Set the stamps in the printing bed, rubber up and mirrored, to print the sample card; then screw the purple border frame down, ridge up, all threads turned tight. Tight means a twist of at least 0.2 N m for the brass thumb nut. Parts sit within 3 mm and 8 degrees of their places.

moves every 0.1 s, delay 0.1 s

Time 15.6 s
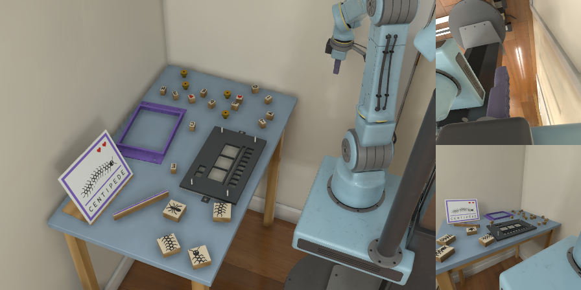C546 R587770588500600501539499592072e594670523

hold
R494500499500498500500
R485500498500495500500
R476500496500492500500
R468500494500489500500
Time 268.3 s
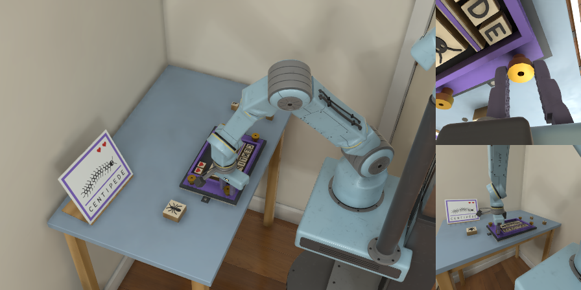C546 R500826516499600499569500428025e537706493

R504500503500539501500
R502500502500516501500
hold
R500500501
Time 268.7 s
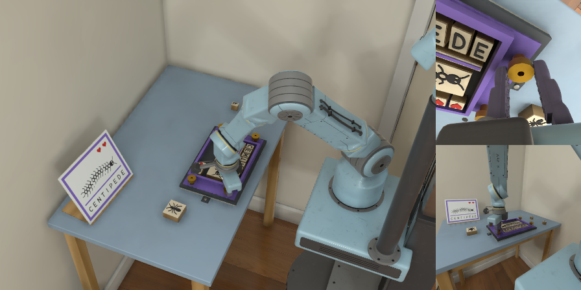C546 R501826516499600499530500405025e537708487

R500500501501500500510
hold
R500500500500499500500
hold
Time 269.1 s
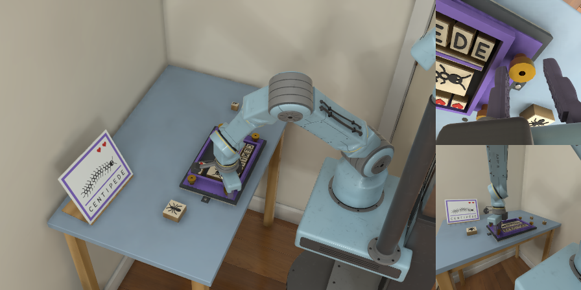C546 R501826517499600500529501404035e537708486

R500500500
R499500501500495500500
R498500502500489500500
R496500501500476499500
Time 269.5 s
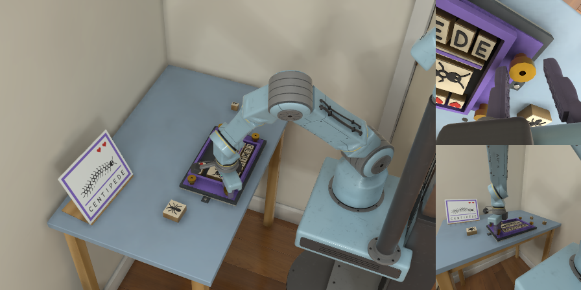C546 R501826517499600500535500406035e537708487

R495500499500462499500
R495500496500453500500
R495500495500448500500
R496500493500446500500
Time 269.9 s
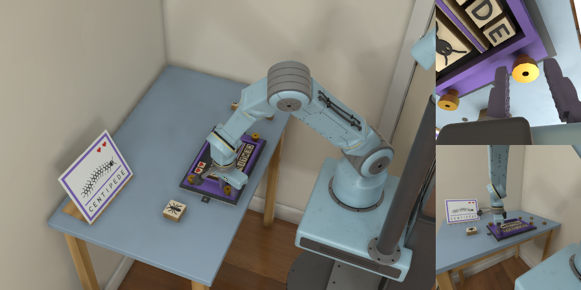C546 R499826516499600500581501441035e536706493

R497500492500446500500
R499500492500446500500
R500500493501445499500
R502500493501446499500
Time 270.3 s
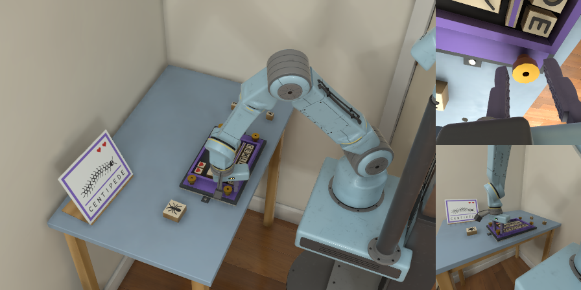C546 R498826513499600500598501519035e537704501

R504500493500446500500
R506500494500447500500
R507500495500447499500
R507500496500446499500
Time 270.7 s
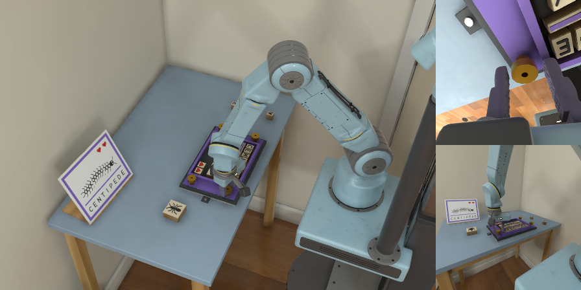C546 R500826510499600500553500585035e538703507

R507500499500447500500
R508500500500446500500
R508500501500446500500
R507500503500446500500
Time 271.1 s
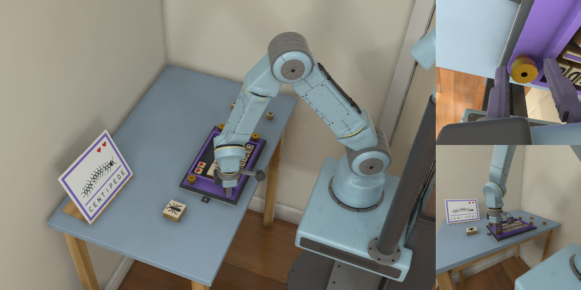C546 R503826510499600500475500597035e539702514

R507500504500446499500
R506500505500446499500
R504500507500446500500
R503500508500447500500
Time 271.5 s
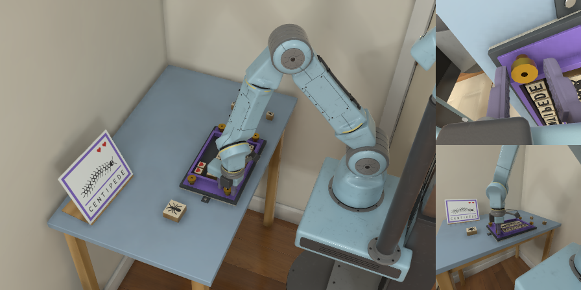C546 R506826512499600500412499548035e539701523

R502500508500446500500
R500500508500446500500
R498500507500446500500
R497500506500451499500
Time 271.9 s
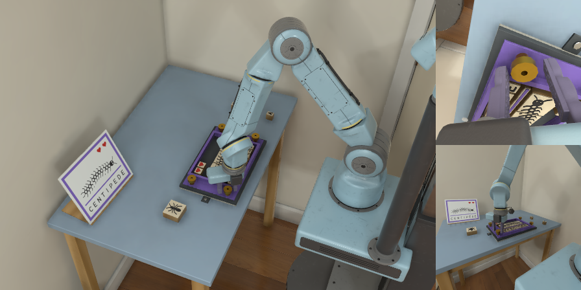C546 R506826515499600501405499470035e540703533

R496500504500457499500
R496500502499473500500
R497500499499489500464
hold
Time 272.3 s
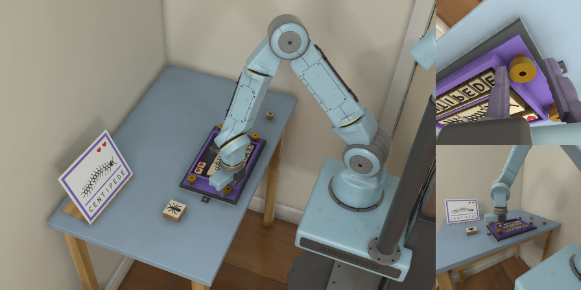C546 R505826516499600500433499426035e540705541

hold
hold
R500500500500502500500
R501501498500519500500
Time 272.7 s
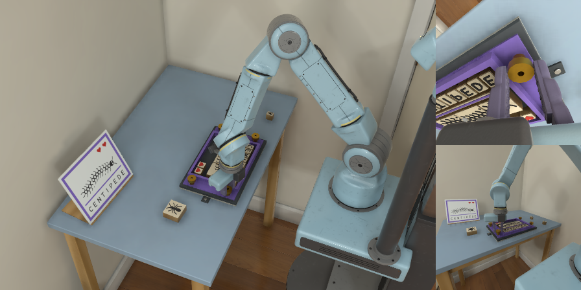C546 R504826516499600500433499426025e540705541

R502501496500541500500
R502501495500554500500
R501501494500557500500
R499501494501558500500
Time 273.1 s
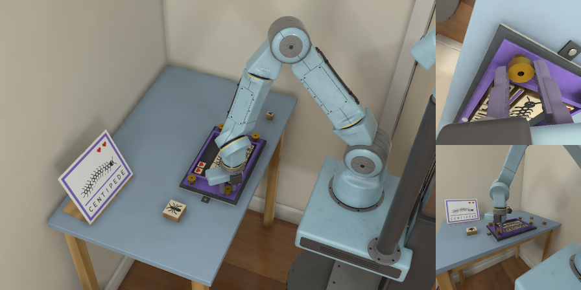C546 R505826514499600500402499479025e540703535

R498501494501558500500
R496501494500559500500
R495501495500558500500
R494501496500558500500
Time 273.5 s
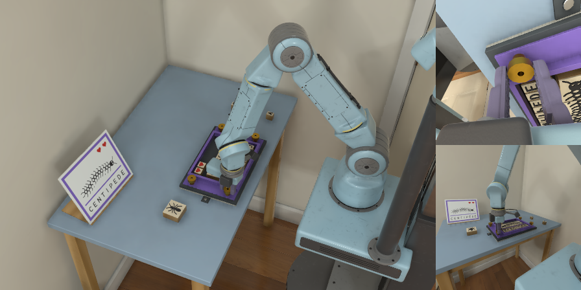C546 R505826512499600500421500561025e539702525

R493501497500558501500
R493501499500559501500
R492501500501559500500
R492501502501558500500
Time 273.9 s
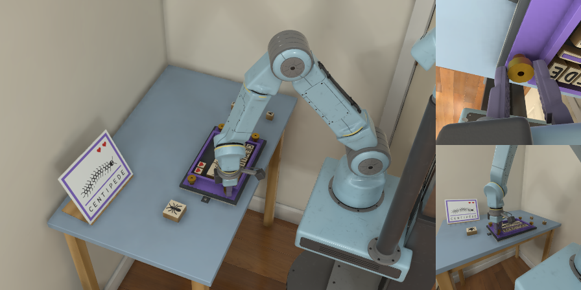C546 R503826510499600500496500600025e539702516

R493501503500558501500
R493501504500558501500
R494501505500558500500
R496501506500559500500
